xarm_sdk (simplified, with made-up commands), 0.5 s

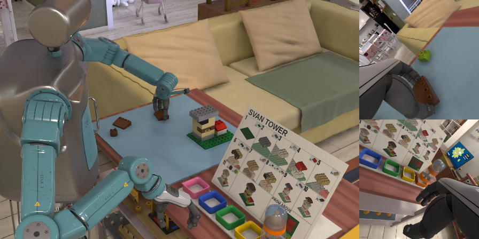R 385 -321 947, 0 0 -100, 100 0 0, 57, tips 15 10 124, 21 83 125, 4 83 125. L 384 506 826, 0 0 -100, 32 -95 0, 58, tips 15 -12 124, 21 -84 125, 4 -85 125. Base. Camera 308 -1316 1852, 7 86 -50, 100 -8 1
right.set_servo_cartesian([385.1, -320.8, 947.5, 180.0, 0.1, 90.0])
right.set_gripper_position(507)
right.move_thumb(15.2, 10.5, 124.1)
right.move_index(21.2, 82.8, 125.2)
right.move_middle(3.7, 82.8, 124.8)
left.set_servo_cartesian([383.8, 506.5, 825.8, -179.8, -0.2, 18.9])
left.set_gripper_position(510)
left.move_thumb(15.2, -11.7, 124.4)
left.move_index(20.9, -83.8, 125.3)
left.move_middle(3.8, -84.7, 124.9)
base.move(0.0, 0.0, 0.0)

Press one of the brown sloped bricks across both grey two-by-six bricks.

right.set_servo_cartesian([385.0, -321.0, 947.4, 180.0, 0.1, 90.0])
right.set_gripper_position(508)
right.move_thumb(15.4, 10.0, 124.1)
right.move_index(21.1, 82.9, 125.2)
right.move_middle(3.7, 83.0, 124.8)
left.set_servo_cartesian([384.3, 506.3, 839.4, -180.2, 0.0, 18.1])
left.set_gripper_position(382)
left.move_thumb(17.2, -33.4, 121.5)
left.move_index(20.5, -66.2, 123.3)
left.move_middle(4.3, -77.2, 124.1)
base.move(-0.1, 0.1, 0.0)
